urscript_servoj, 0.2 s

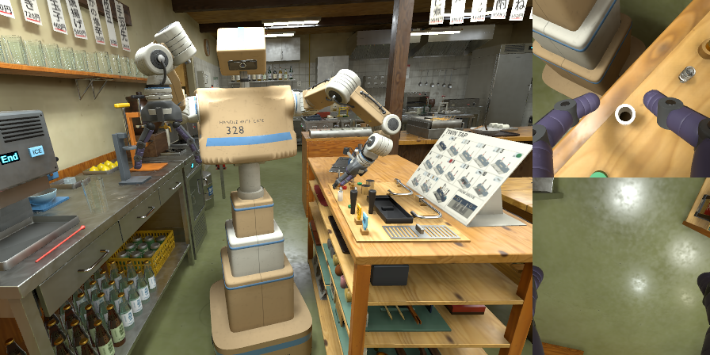R joints 129 7 -142 51 -84 57 29, 489 -284 1140, 0 0 -100, 0 100 0, 126, tips 0 -74 146, 0 74 147. L joints 107 -2 136 93 70 47 132, 257 325 927, -56 -30 -77, -47 88 0, 36, tips 0 27 146, 0 -26 146. Torso joints 529. Base. Camera 1200 -194 1296, -93 21 -30, 23 97 -4
servoj([2.2461, 0.1190, -2.4739, 0.8817, -1.4646, 0.9884, 0.4987]) # right
rq_move(0) # right
set_thumb([0.000, -0.074, 0.146]) # right
set_index([0.000, 0.074, 0.147]) # right
servoj([1.8671, -0.0349, 2.3757, 1.6308, 1.2157, 0.8148, 2.2975]) # left
rq_move(182) # left
set_thumb([0.000, 0.027, 0.146]) # left
set_index([0.000, -0.026, 0.146]) # left
set_torso([0.529])
set_base([0.000, 0.000, 0.0000])

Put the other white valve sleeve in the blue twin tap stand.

servoj([1.8315, 0.0051, 2.4009, 1.5577, 1.2078, 0.8255, 2.3223]) # left
rq_move(181) # left
set_base([0.000, 0.000, 0.0001])
